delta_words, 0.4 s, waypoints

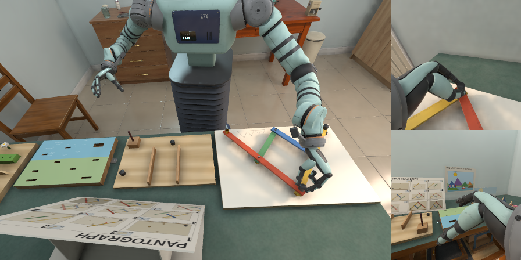R -376 422 596, 45 57 -69, -61 -37 -70, 81, tips 13 -10 103, 18 89 104, 3 90 105. L 281 513 214, -48 76 -44, -67 0 74, 6, tips 13 -25 104, 13 -49 105, 5 -38 52. Base. Camera 1380, -5 75 66, 100 7 0

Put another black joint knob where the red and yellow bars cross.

R right 0 tipaway 0 L right 1 down 7 close 6t501491497i502509497m500500500 B500500500
